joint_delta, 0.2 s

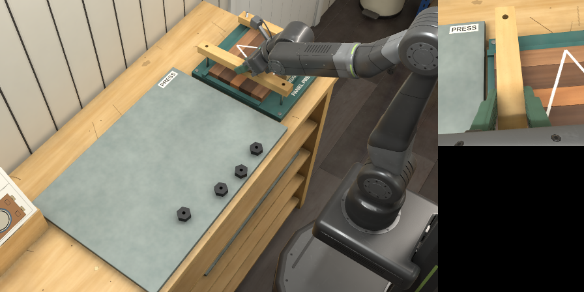R joints -3 10 107 -4 23 6, 533 -51 97, 65 0 -76, 0 -100 0, 31. Torso joints 305. Base. Camera -26 854 1175, 34 -48 -81, -82 -58 0

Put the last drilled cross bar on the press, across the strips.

R501502504500493500489
